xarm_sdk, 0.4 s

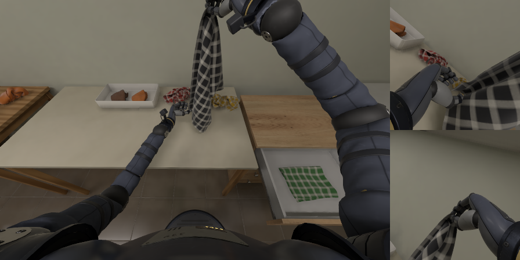R 654 -48 1385, 72 47 -51, 42 28 86, 0, tips 16 47 121, 20 59 126, 4 55 124, -13 52 122, -28 54 109. L 682 40 963, 47 -87 -15, -88 -47 0, 38, tips 15 -21 124, 21 -74 125, 4 -74 125, -13 -75 122, -28 -77 109. Base. Head 0 52. Camera 126 0 1470, 62 0 -79, 0 -100 0
right.set_servo_cartesian([654.0, -48.5, 1385.3, 120.4, 0.0, 123.1])
right.set_gripper_position(0)
right.move_thumb(16.1, 47.1, 121.4)
right.move_index(19.6, 59.2, 125.6)
right.move_middle(3.9, 54.6, 124.3)
right.move_ring(-12.5, 51.6, 121.6)
right.move_little(-27.9, 54.1, 109.3)
left.set_servo_cartesian([682.5, 40.4, 963.4, -179.4, -81.3, -62.4])
left.set_gripper_position(334)
left.move_thumb(15.5, -21.2, 124.1)
left.move_index(21.1, -73.6, 125.0)
left.move_middle(3.8, -74.1, 125.2)
left.move_ring(-12.8, -74.6, 121.8)
left.move_little(-27.7, -76.8, 109.0)
base.move(0.0, 0.0, 0.0)
head.move(-0.1, 52.0)

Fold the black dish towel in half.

right.set_servo_cartesian([653.8, -48.2, 1385.6, 120.3, 0.0, 123.1])
right.move_thumb(20.5, 75.5, 104.2)
right.move_index(20.1, 36.6, 116.1)
right.move_middle(4.5, 46.9, 120.0)
right.move_little(-28.0, 54.0, 109.3)
left.set_servo_cartesian([690.9, 23.5, 959.2, -181.1, -81.6, -60.7])
left.move_thumb(15.3, -20.0, 123.8)
left.move_index(21.2, -72.4, 125.0)
left.move_middle(3.5, -73.7, 125.2)
left.move_ring(-12.8, -73.4, 121.8)
left.move_little(-27.7, -75.4, 109.0)
head.move(-0.1, 52.1)
